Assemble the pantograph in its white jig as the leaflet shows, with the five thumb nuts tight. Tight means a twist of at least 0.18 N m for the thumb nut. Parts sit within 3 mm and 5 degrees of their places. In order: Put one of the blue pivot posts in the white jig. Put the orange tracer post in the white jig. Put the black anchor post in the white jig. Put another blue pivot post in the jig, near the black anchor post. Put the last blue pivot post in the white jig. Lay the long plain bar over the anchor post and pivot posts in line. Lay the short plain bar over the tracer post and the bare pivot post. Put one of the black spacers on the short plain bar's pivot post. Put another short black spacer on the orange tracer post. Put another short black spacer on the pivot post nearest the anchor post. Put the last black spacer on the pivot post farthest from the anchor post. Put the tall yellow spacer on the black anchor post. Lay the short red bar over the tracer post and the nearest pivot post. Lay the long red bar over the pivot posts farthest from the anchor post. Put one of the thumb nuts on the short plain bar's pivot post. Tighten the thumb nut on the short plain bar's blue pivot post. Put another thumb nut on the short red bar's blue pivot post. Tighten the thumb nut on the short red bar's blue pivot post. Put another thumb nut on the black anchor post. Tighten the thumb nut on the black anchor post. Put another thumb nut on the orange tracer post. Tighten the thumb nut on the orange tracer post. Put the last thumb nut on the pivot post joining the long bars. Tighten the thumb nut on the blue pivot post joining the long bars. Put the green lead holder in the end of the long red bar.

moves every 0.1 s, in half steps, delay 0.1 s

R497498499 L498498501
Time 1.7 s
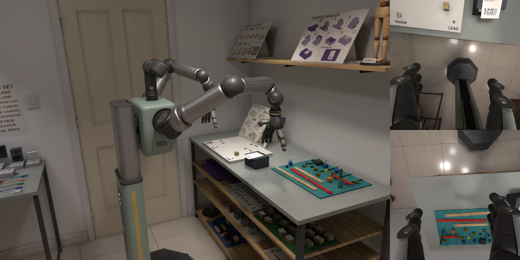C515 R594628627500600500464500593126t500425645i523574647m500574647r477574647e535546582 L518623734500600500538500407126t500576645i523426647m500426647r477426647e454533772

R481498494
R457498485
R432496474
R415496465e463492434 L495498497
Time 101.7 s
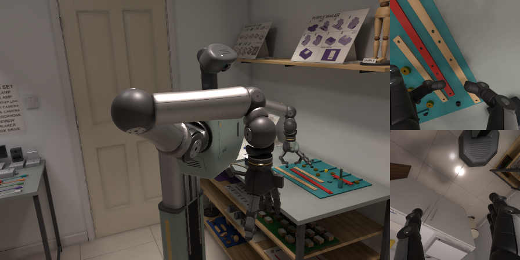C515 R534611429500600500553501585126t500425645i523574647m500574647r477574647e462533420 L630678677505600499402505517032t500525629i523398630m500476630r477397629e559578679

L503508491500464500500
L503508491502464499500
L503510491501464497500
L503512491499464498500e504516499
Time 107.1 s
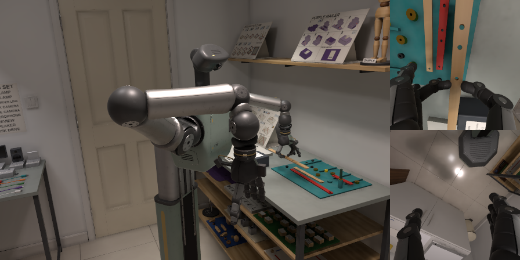C515 R526611451500600500553500585126t500425645i523574647m500574647r477574647e453534443 L624671696506600504408507462016t500519629i523421645m500486631r477422645e551576702

B456536500
B452538501
B448541501
B447542500
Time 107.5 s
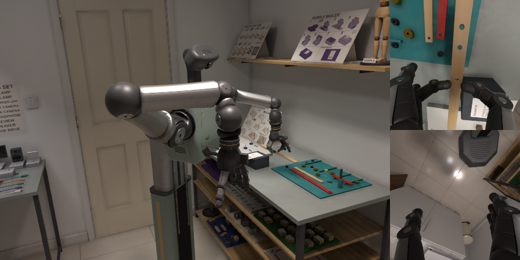C515 R519611473500600500553501585126t500425645i523574647m500574647r477574647e447534461 L617671717506600504408507462016t500519629i523421645m500486631r477422645e545576720

B445544500
B444544500
B443545500
B443546500
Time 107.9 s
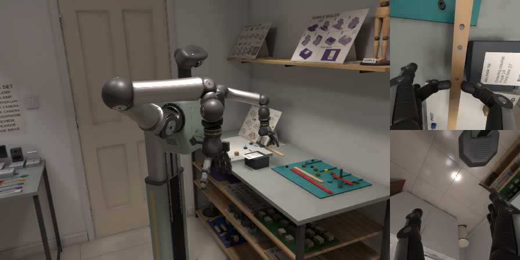C515 R507611505500600500553501585126t500425645i523574647m500574647r477574647e434533497 L605671750506600504408507462016t500519629i523421645m500486631r477422645e532576756

B443546500
B444545500
B445543500
B448542500
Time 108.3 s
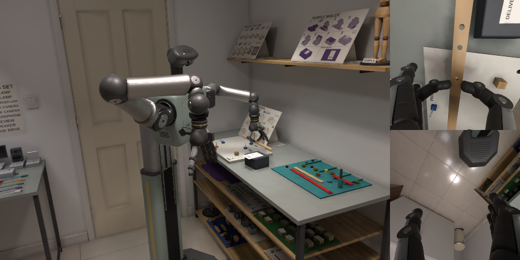C515 R496610535500600499553501585126t500425645i523574647m500574647r477574647e424533526 L594671780506600504408507462016t500519629i523421645m500486631r477422645e522576786

B450540501
B453538501
B455536500
B459533500
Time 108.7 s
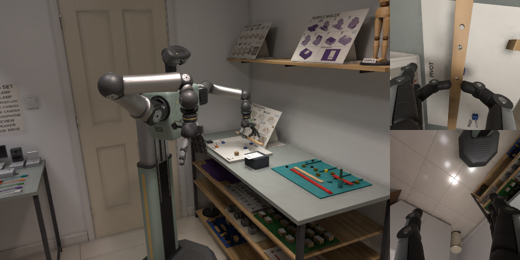C515 R488611557500600500553501585126t500425645i523574647m500574647r477574647e417534546 L586671802506600504408507462016t500519629i523421645m500486631r477422645e514576805

B463528500
B468525500
B473522500
B478518500
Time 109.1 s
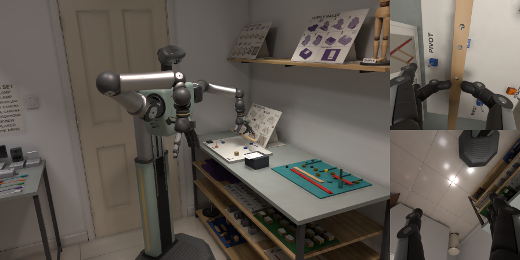C515 R481611578500600499553501585126t500425645i523574647m500574647r477574647e409534569 L579671822506600504408507462016t500519629i523421645m500486631r477422645e506576828

B483514500
B488509500
B493505500
hold
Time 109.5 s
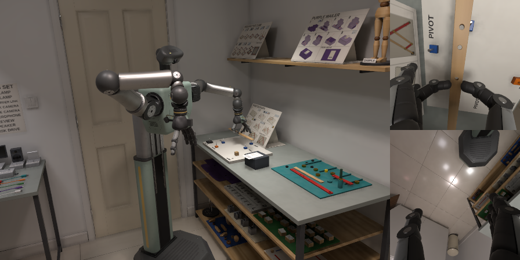C515 R479610584500600499553501585126t500425645i523574647m500574647r477574647e407534575 L576671829506600504408507462016t500519629i523421645m500486631r477422645e504576834

hold
hold
Lt500491496i500501500m500515491
hold
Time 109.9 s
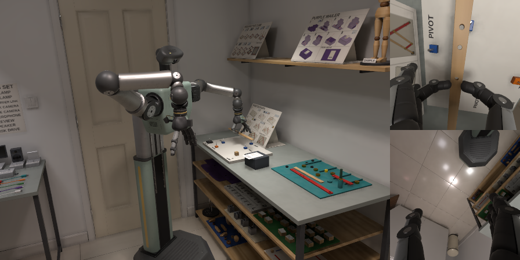C515 R479611584500600500553501585126t500425645i523574647m500574647r477574647e406533575 L577671828506600504408507462016t500519629i523421645m500486631r477422645e504576835

hold
hold
hold
hold
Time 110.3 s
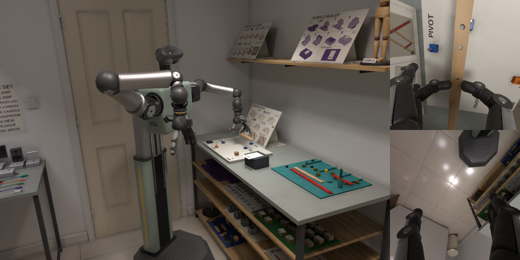C515 R479611584500600499553501585126t500425645i523574647m500574647r477574647e406533575 L576671829506600504408507462016t500520630i523422645m500487631r477422645e504576835

L494498500500516500500e497488503
Re500500500 L489500504500530500500e496476501
L487502504500536500500e492478503
L487500504500538500500
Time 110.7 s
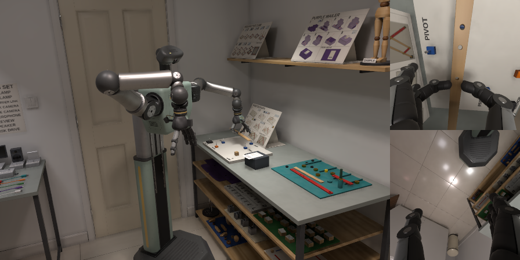C515 R479611584500600500553501585126t500425645i523574647m500574647r477574647e406533575 L575672829506600503402507479016t500520630i523422645m500487631r477422645e503573835

L489500504500538500500
L487502504500536500500
L489500504497536499500
L489500504498536501500
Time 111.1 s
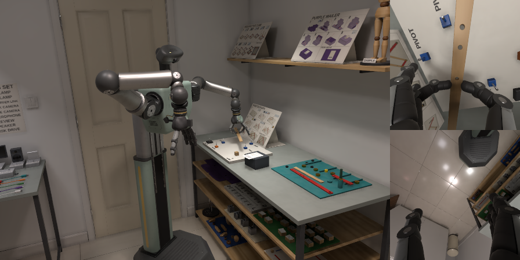C515 R479611584500600500553501585126t500425645i523574647m500574647r477574647e406533575 L573672830507600500400507507016t500520630i523422645m500487631r477422645e501571835

L489500504500536500500
L491500503500538500500
L489500504500536500500e494500500
L489502504500536500500e496498499
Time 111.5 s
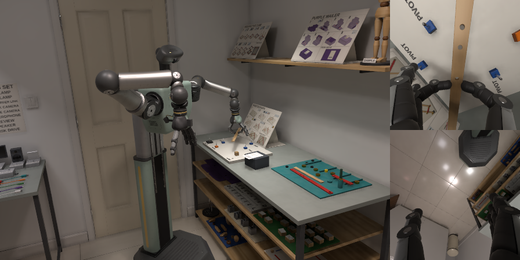C515 R479611584500600499553501585126t500425645i523574647m500574647r477574647e406533575 L571673831506600498406506534016t500520630i523422645m500487631r477422645e500570835

L487500504500536500500e496494499
L489500504500536500500
L489502504500536500500
L488502502500536500500
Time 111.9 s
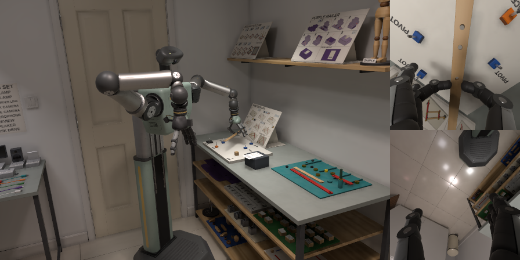C515 R479611584500600499553501585126t500425645i523574647m500574647r477574647e406534576 L569673832505600497419506558016t500520630i523422645m500487631r477422645e500568835

L489500504500536500500
L489500504500536500500
L489502504500536500500
L488502502500536500500
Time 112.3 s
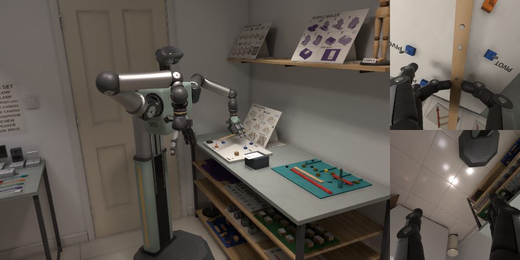C515 R479611584500600499553501585126t500425645i523574647m500574647r477574647e406534576 L567674832503600495438506578016t500520630i523422645m500487631r477422645e500566835

L489502504500536500500e500496500
L489502504500538500500e502496499
L489502504500536500500t500490494m500513492e502492499
L488502502500536500500e504494499
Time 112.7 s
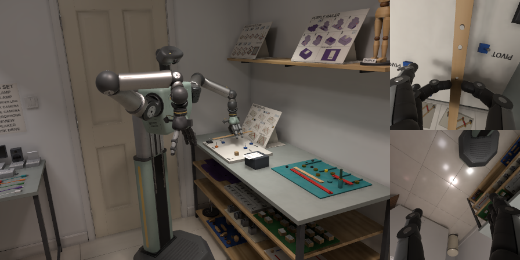C515 R479611584500600500553501585126t500425645i523574647m500574647r477574647e406534576 L565675833502600495459506591016t500520630i523422645m500487631r477422645e500565835

L488502502500536500500e504494499
L489502504500538500500e506494498
L489502504500536500500
L489502504500536500500
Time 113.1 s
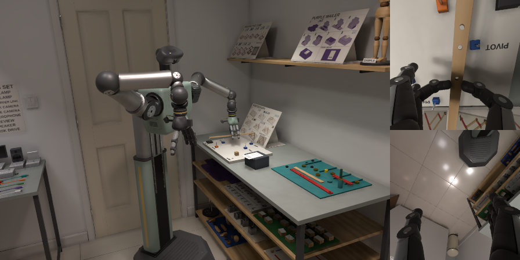C515 R479611584500600500553501585126t500425645i523574647m500574647r477574647e406534575 L563676834499600494489506599016t500520630i523422645m500487631r477422645e501563834

L489504504500536500500
L489504504500536500500
L489506504502534499500
L489508504502532499500
